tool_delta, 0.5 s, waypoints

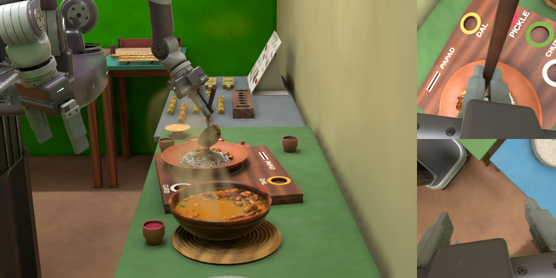R -272 330 1057, 17 96 22, 78 1 -63, 94. L -8 457 1714, 55 79 -27, -78 37 -50, 10. Base. Camera 685, -1 30 95, 100 2 0

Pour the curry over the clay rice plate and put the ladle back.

R500500500 L538528534478468520490 B500500500
